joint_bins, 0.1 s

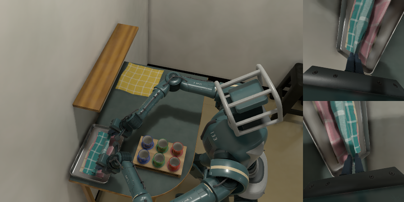R joints 90 6 -98 75 54 -71 -13, 621 28 828, 64 0 -77, 77 2 64, 9. L joints 95 47 -103 98 56 -58 -25, 611 228 831, 64 0 -77, -77 -2 -64, 2. Torso joints 251. Base. Camera 242 720 2064, 15 -61 -78, -97 -26 2

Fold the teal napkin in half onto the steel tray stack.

127 128 128 129 131 126 127 10 128 129 128 129 131 127 127 0 128 128 128 128
